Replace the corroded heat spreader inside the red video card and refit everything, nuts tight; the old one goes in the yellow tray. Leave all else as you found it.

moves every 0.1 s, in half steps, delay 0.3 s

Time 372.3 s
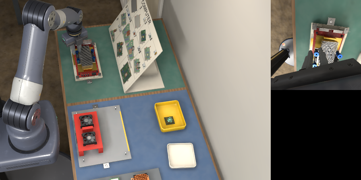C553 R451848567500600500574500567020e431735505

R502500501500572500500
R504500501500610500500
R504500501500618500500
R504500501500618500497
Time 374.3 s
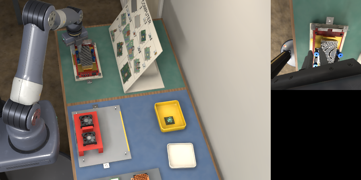C553 R451849567500600500577500564020e431735505

R501498502500570500500
R501500502500612500495
R504498501501616498500
R504498501501618498500
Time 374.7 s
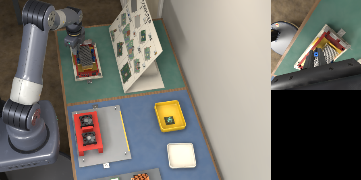C553 R451848566500600500548500588014e431735505

R504498499502620501500
R504498499502618501500
R505498497500618500500
R505498497500618500500
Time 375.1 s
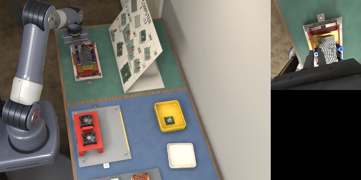C553 R451848567500600500598500518014e431735506

R503498497500602500510
R501498498500518500506
R498498499500428500500
R496500501500390500500
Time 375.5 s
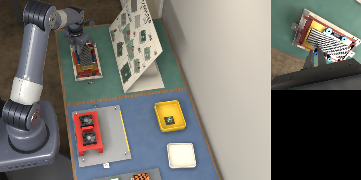C553 R452848567500600500576500435014e432735505

R494500500500382500500
R494498498500382500500
R495498496500382500500
R497498495500382500500
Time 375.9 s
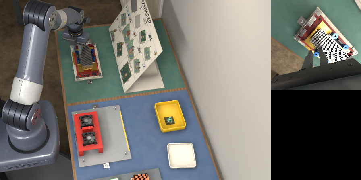C553 R452849567500600500598500479020e431735506

R497500495500382500500
R495500495500382500500
R497498495500398500491
R499498498500478500500
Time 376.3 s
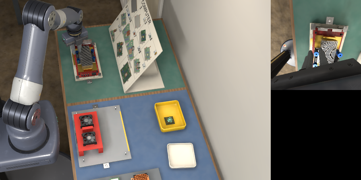C553 R451848567500600500577500563020e431735505

R502500501500564500500
R502500501502604501500
R504500501502610501500
R504500499500610500497
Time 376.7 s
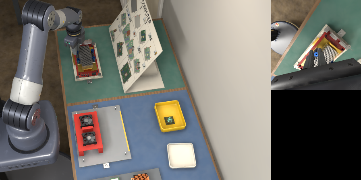C553 R450848566500600500547500588013e431735505

R504500499500612500497
R504500499500612500497
R505500497500610500497
R503500497500610500497
